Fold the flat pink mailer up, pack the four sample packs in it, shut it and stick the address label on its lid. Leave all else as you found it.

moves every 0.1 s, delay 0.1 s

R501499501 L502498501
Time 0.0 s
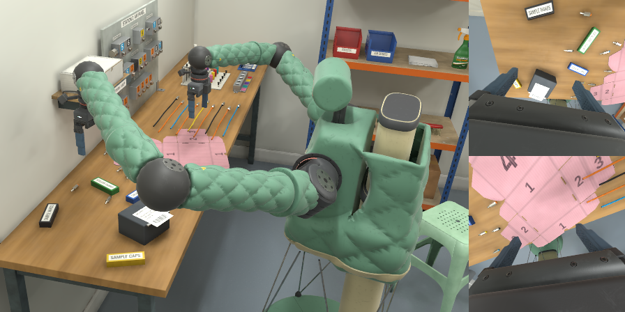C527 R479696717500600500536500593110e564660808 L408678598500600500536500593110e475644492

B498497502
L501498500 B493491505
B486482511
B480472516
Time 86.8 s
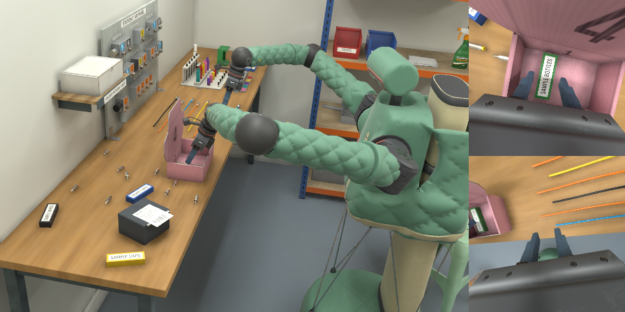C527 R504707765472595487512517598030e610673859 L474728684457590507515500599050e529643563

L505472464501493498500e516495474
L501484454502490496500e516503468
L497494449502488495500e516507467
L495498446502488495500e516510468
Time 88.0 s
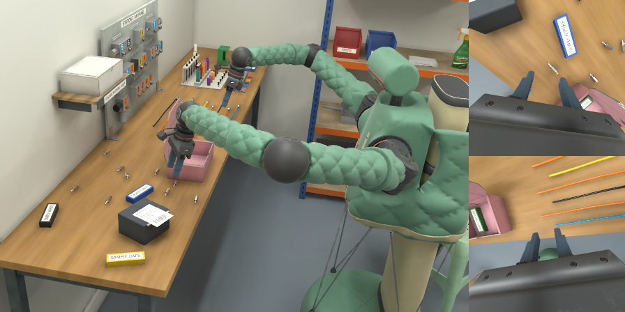C527 R504707765472595487512517598030e610673859 L462718636477597497458493591050e546646533

L473499499503484494500e480501525
L474498499503483495500
L473499499503483494500
L473499499503484494500
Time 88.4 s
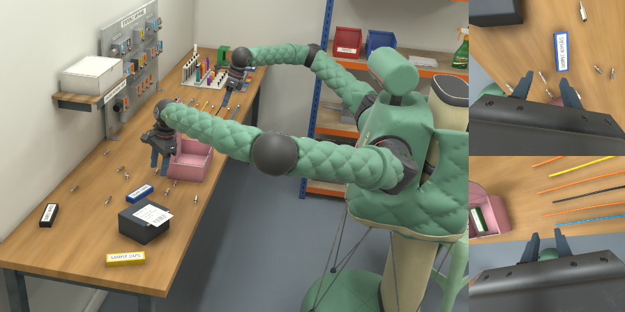C527 R504707765472595487512517598030e610673859 L449718636488599496436495576053e540646541

L474500499503484495500
L474506499503483495500e480510526
L477512500503485495500e480512526
L485518500502491497500
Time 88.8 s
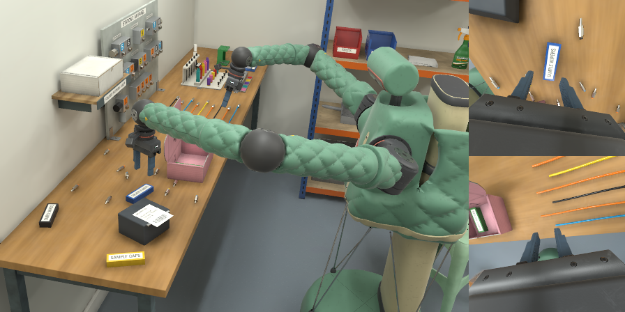C527 R504707765472595487512517598030e610673859 L437720636498600499419499558053e533648550

L494521499501496499500
L499514499500499500500
L501505499
L501500500
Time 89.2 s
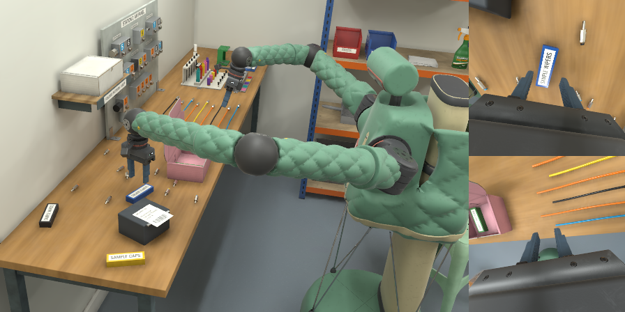C527 R504707765472595487512517598030e610673859 L434728636500600500415500553053e530653554

hold
hold
hold
L502511498
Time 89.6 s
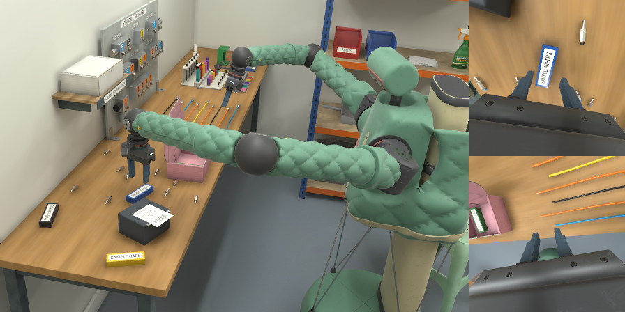C527 R504707765472595487512517598030e610673859 L434728636500600500415500553053e530653554

L503522498e493513505
L503526499e492514506
L502523500e492514507
L501518499e493513506
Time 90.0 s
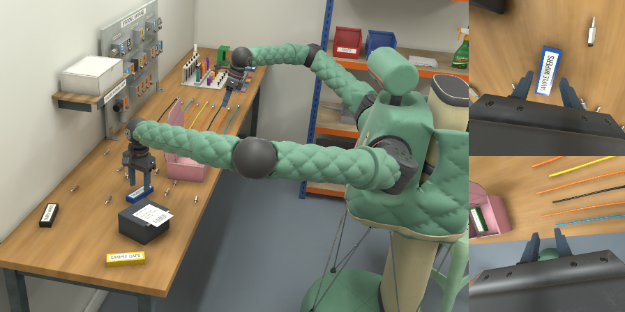C527 R504707765472595487512517598030e610673859 L435738636500600500415500553053e529656554

L501514499
L502507499
L501502499
hold
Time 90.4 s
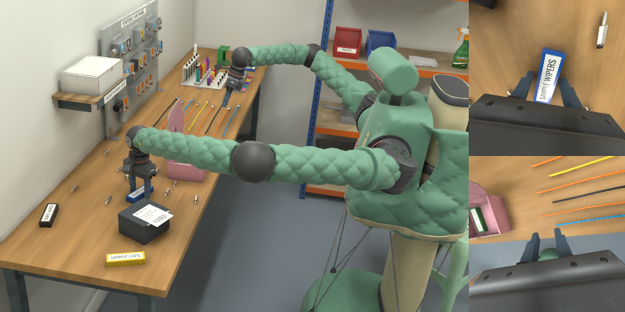C527 R504707765472595487512517598030e610673859 L435743636500600500415500553053e528659554

L501498499500499500480
hold
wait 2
L501497499
L501485499
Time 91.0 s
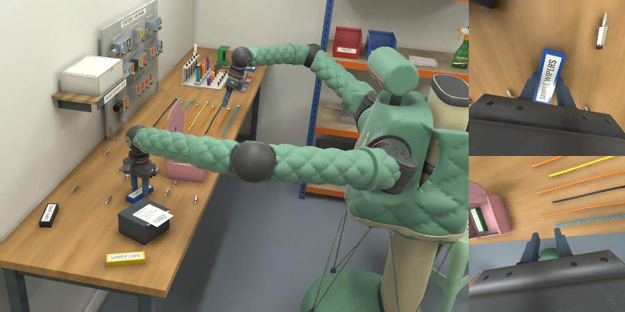C527 R504707765472595487512517598030e610673859 L435743636500600500415500552035e528659554

L501470499
L501456499500501500500e501486507
L504450499500502500500e503482506
L514456499500507500500e506485499
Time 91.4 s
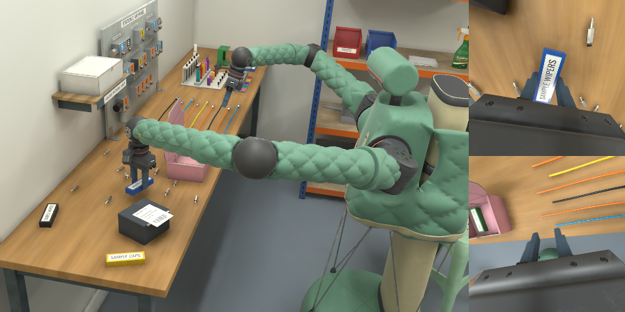C527 R504707765472595487512517598030e610673859 L435732636500600500415500553035e529654553

L525471499500513500500e508491492
L531484498500517500500
L533493499500519500500
L533499499500519499500
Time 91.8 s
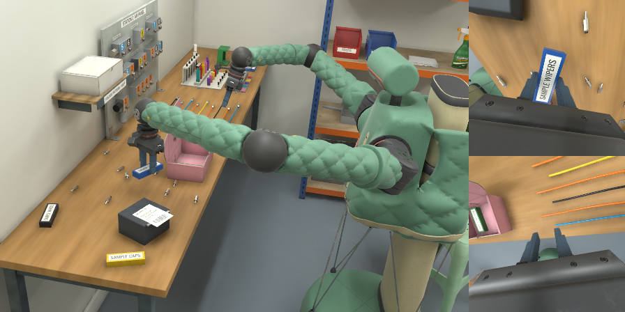C527 R504707765472595487512517598030e610673859 L444718636500600500426500567035e535648548

L533499500500518499500e507503488
L533498500500518500500e508502488
L533497502500518500500e507503489
L532498507501519499500e503503494
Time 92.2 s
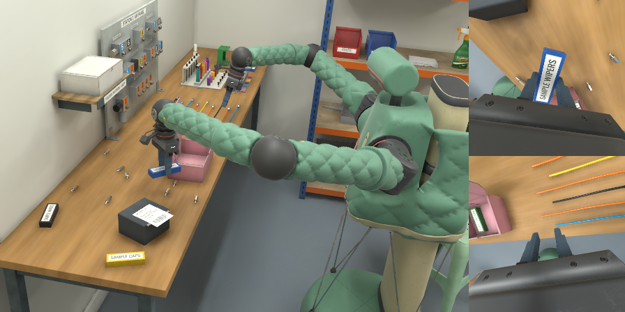C527 R504707765472595487512517598030e610673859 L458718636499600499448500585035e540648539

L530499516501519499500
L524499530500517500500
L518500544500515500500e480499528
L513500552500513499500e475497538
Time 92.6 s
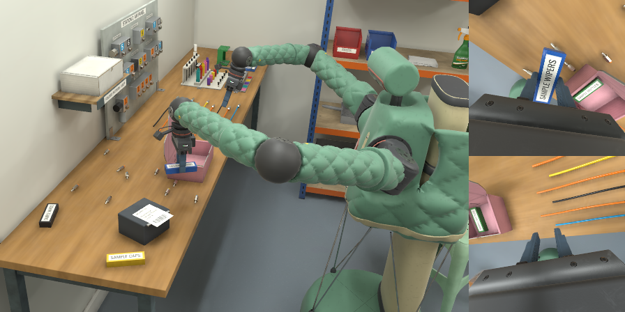C527 R504707765472595487512517598030e610673859 L471718643499600500473500596035e541648538

L509500553500512499500e474498542
L507500554500511500500e474500544
L507499553500510501500e476500544
L507499552501511500500e478501544
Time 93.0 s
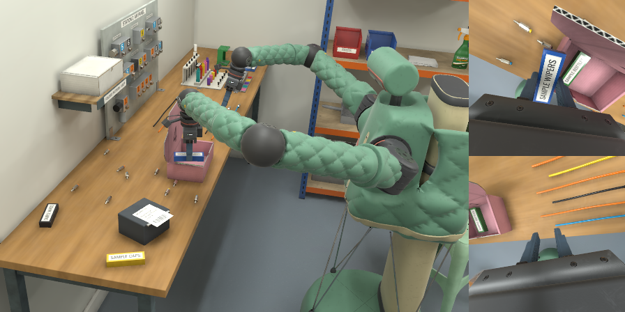C527 R504707765472595487512517598030e610673859 L476718667500600499492501600035e532646555

L507500552501511500500e479503546
L507501552500510500500e480505547
L505502549500510500500e481507546
L500509534501507500500e485510535
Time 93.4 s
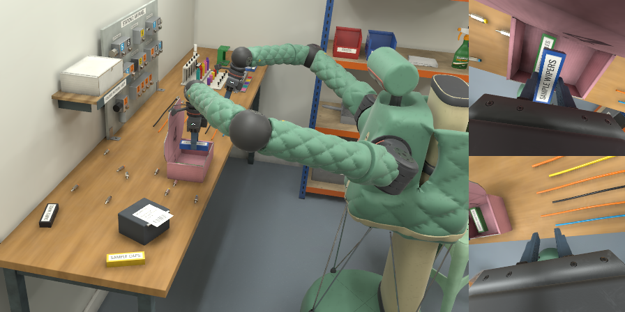C527 R504707765472595487512517598030e609673859 L479719691500600499508501600035e524645574

L495515518501503500500
L495511506
L498504502501501501500
L500500500
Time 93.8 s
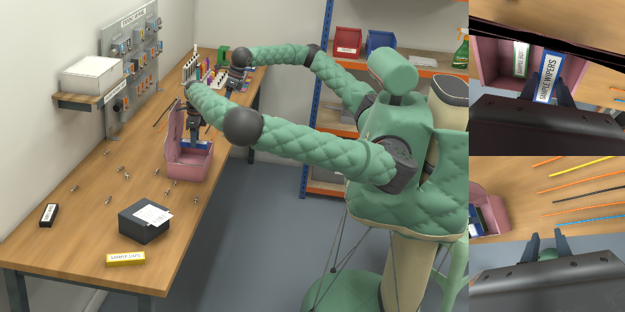C527 R504707765472595487512517598030e609673859 L477724701501600500515500599035e520648583

hold
hold
hold
L500512499
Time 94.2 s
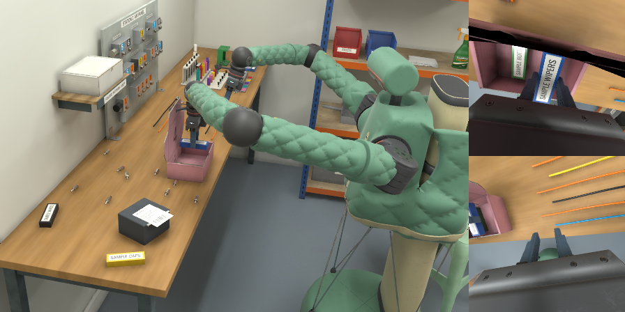C527 R504707765471595487512517598030e610673859 L477724702500600500516500599035e520648584

L499526500
L498531500e491519510
L498530500e492517510
L500523500
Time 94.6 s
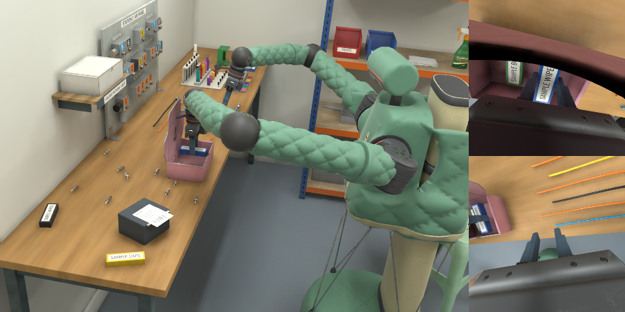C527 R504707765472595487512517598030e609673859 L476734702500600500516500599035e518653585

L501516499500500500515
L501507499
hold
hold
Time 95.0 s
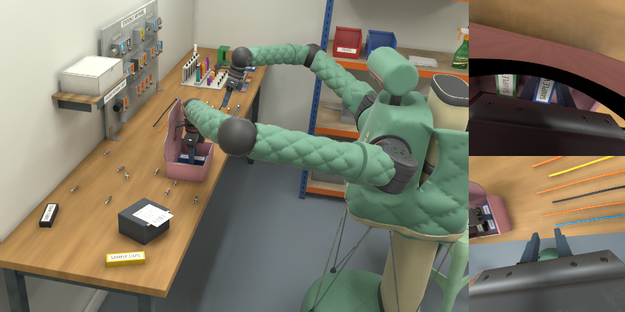C527 R504707765472595487512517598030e609673859 L476742702500600500516500599038e517656585

L501495499
L502484499
L503471499
L505458497e505484501
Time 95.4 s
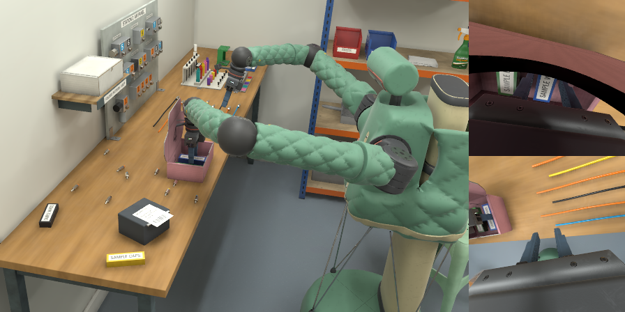C527 R504707765472595487512517598030e609673859 L476740702500600500516500599050e517655585

L507453492e508480496
L507458478500502501500e510484483
L505472462499504501500e511493471
L500485450499506502500e513500462
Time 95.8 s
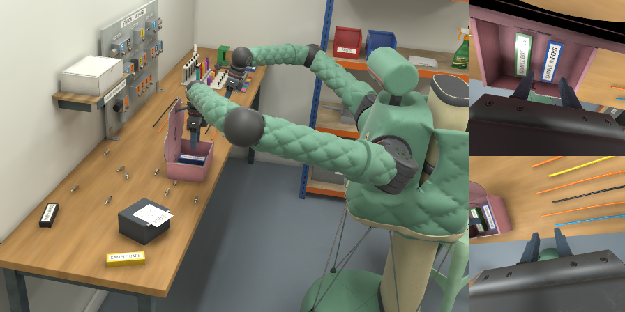C527 R504707765471595487512517598030e609673859 L479722698499600500517500599050e522646580

L496494446500507502500e513506461
L494498445500507502500e514509460
L495498446499508502500e515509462
L495498445499508502500e517510462
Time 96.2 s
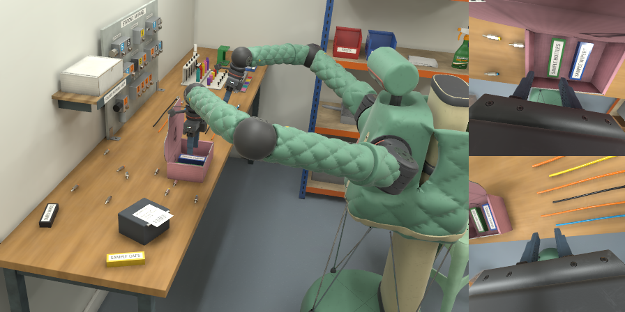C527 R504707765472595487512517598030e609673859 L477718675496600500527501596050e529646560

L494497445499507503500e518511462
L492498445499508503500e518512465
L489498445499509503500e518512468
L480499449499511503500e515513474
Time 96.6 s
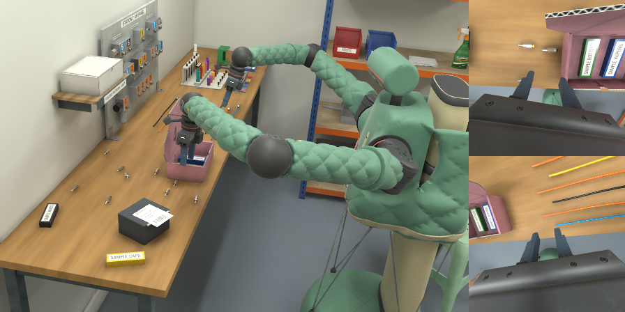C527 R504707765471595487512517598030e610673859 L473718652492600499538504592050e539650541

L471499455499512504500e509512483
L461499463498514505500e501512493
L455499471498515505500e494511502
L451499474498516505500e491511506
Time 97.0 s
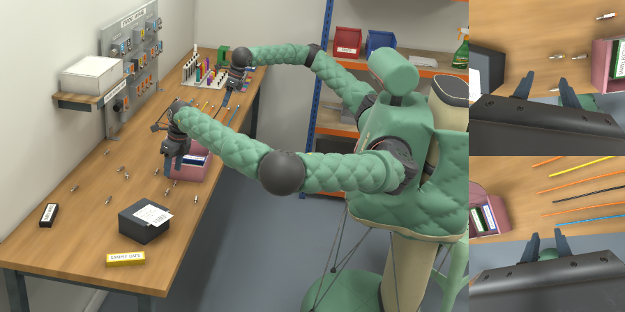C527 R504707765472595487512517598030e610673859 L460718632486599500555508583050e544654531

L450499476499516506500e489510509
L449499476499516506500e487511511
L449499476499516506500e485512513
L450498478499516506500e484512515
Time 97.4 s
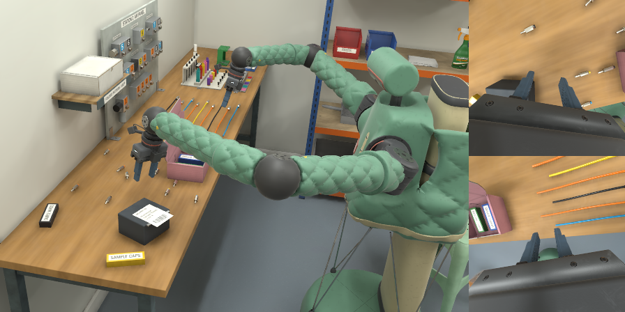C527 R504707765472595487512517598030e610673859 L438718621479598503572513568050e542658533

L450499478499515507500e483513517
L450498478499515507500e482514519
L450499478498516506500e480514523
L451498479498516506500
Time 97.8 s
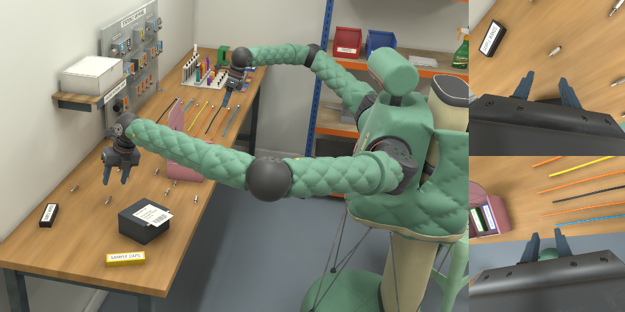C527 R504707765472595487512517598030e610673859 L415718611473596507585521548050e537663538

L451498479499515506500
L450498478499515506500
L450499479499516506500e472520542
L452503480499515506500e471519549
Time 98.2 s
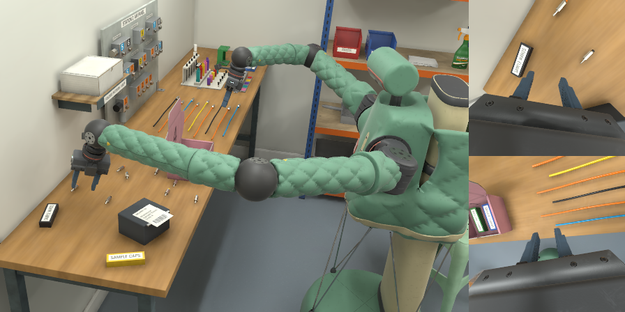C527 R504707765472595487512517598030e610673859 L392718602468594512592528526050e529669548

L456508482499514506500
L473515489499509504500
L488521495499504503500
L497514499500501502500
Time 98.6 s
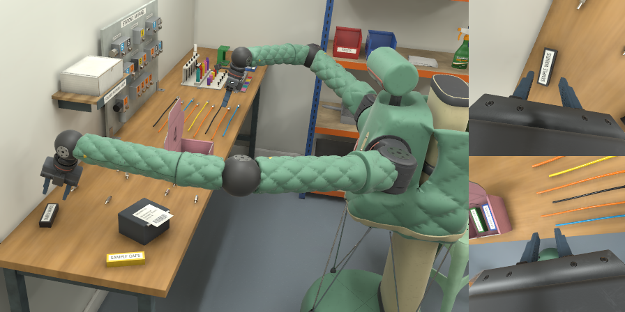C527 R504707765472595487512517598030e610673859 L374723594465592518594534507050e520676563

L500505500
hold
hold
L502499500
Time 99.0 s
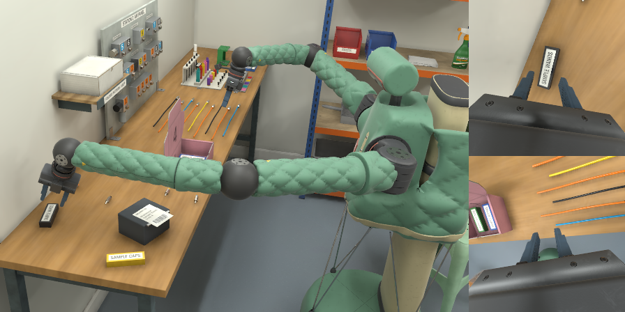C527 R504707765471595487512517598030e610673859 L373727594464591519593536506050e519679564

hold
L501500499
L499509500
L496519502
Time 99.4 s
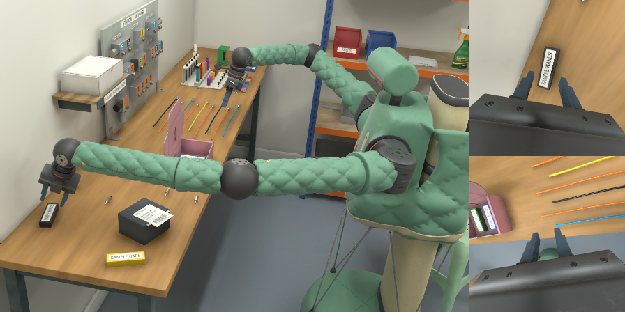C527 R504707765472595487512517598030e610673859 L373727594464591518593536506050e519679564

L494523503
L494521503
L496516503
L498512502
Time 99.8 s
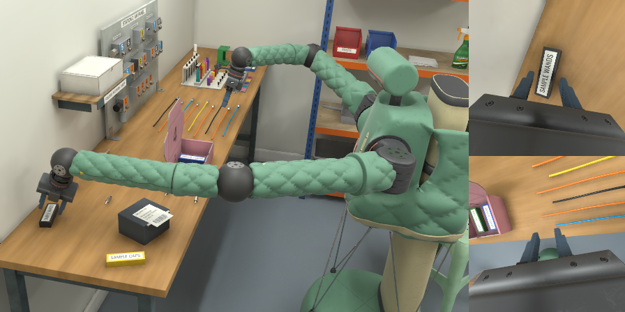C527 R504707765472595487512517598030e610673859 L370737596464591519593536506050e517685570

L500506501
hold
hold
L502499500500500500484
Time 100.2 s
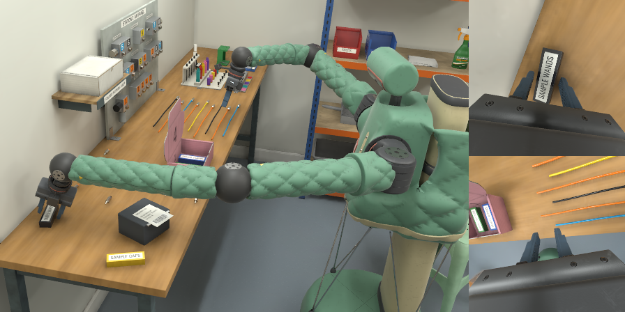C527 R504707765472595487512517598030e610673859 L369741596464591518593536506050e516687573

hold
hold
L503498499
L503496499
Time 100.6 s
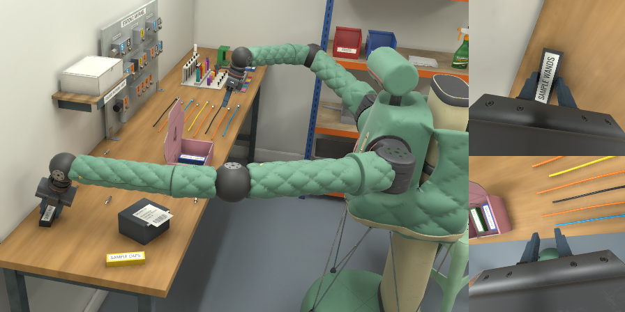C527 R504707765472595487512517598030e610673859 L368741596464591518593535506037e515687573

L503484499
L503469500e494490521
L505456500e495482519
L508450502500498500500
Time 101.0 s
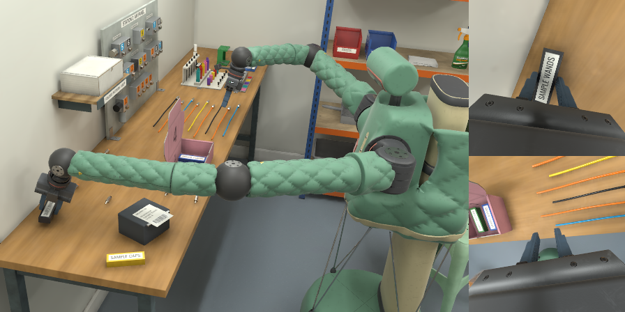C527 R504707765472595487512517598030e610673859 L368735596464591518593536506037e516684573

L516462505500495500500
L525480510500492500500
L531488511501491500500
L539493515501489500500e517489468
